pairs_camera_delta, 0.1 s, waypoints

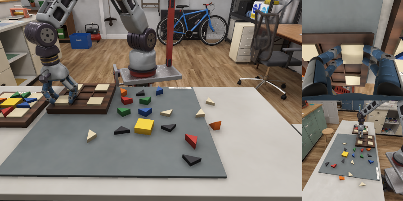R -350 -10 793, 5 84 55, -100 4 3, 51, tips 18 -34 146, 18 33 146, -18 33 146, -18 -34 146. Camera 443, 0 -86 -50

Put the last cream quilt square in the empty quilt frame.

position x=+0 y=+1 z=+1 rotation rx=-2.3 ry=-0.9 rz=+1.6 grip=-14 thumb thumb_x=+0 thumb_y=+9 thumb_z=-2 index index_x=+0 index_y=-13 index_z=-2 middle middle_x=+0 middle_y=-12 middle_z=-2 ring ring_x=+0 ring_y=+13 ring_z=-2
